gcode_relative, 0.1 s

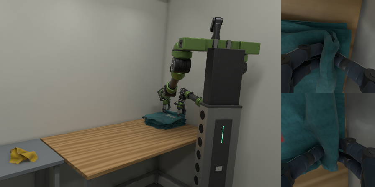R 600 -40 890, 21 -26 -94, 45 -83 33, 9, tips 0 -14 143, 12 12 146, -12 13 146. L 774 59 889, 12 -9 -99, 48 -86 14, 8, tips 0 11 143, 12 -14 145, -12 -14 145. Base. Camera -1489 862 1449, 96 -22 -16, -21 -98 5

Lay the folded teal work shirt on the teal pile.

T1 G91 G1 X0.8 Y-0.5 Z-0.3 A-0.2 B-0.5 C0.0 S49.7
T1 M100 (thumb) 0.0 -3.7 0.4
T1 M100 (index) 0.0 4.0 -0.5
T1 M100 (middle) 0.0 3.6 -0.9
T2 G91 G1 X0.3 Y-0.6 Z-0.2 A0.0 B0.0 C0.0 S49.9
T2 M100 (thumb) 0.0 3.6 -0.2
T2 M100 (index) 0.0 -2.8 0.5
T2 M100 (middle) 0.0 -3.5 -0.1
